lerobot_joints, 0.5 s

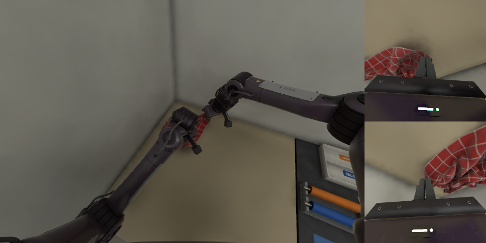R joints 87 32 -102 76 -52 -8 109, 655 -135 880, 39 17 -91, -40 92 0, 2. L joints 22 1 -40 98 5 -110 62, 491 15 878, 19 12 -97, -48 88 2, 2. Torso joints 728. Base. Head 0 49. Camera 135 -1 1436, 66 0 -75, 0 -100 0
{"right_j1.pos": 86.6, "right_j2.pos": 32.0, "right_j3.pos": -101.8, "right_j4.pos": 75.7, "right_j5.pos": -52.4, "right_j6.pos": -8.2, "right_j7.pos": 108.6, "right_grip.pos": 2, "left_j1.pos": 21.7, "left_j2.pos": 0.6, "left_j3.pos": -39.6, "left_j4.pos": 97.7, "left_j5.pos": 4.7, "left_j6.pos": -109.8, "left_j7.pos": 62.3, "left_grip.pos": 2, "t1.pos": 727.5, "forward.pos": 0.0, "left.pos": 0.0, "turn_left.pos": 0.0, "pan.pos": 0.1, "tilt.pos": 48.6}

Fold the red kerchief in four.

{"right_j1.pos": 86.6, "right_j2.pos": 31.9, "right_j3.pos": -102.6, "right_j4.pos": 75.5, "right_j5.pos": -51.7, "right_j6.pos": -8.0, "right_j7.pos": 108.7, "right_grip.pos": 3, "left_j1.pos": 21.5, "left_j2.pos": 0.8, "left_j3.pos": -40.0, "left_j4.pos": 97.4, "left_j5.pos": 5.1, "left_j6.pos": -109.2, "left_j7.pos": 62.2, "left_grip.pos": 3, "t1.pos": 745.6, "forward.pos": 0.0, "left.pos": 0.0, "turn_left.pos": 0.0, "pan.pos": 0.0, "tilt.pos": 48.6}
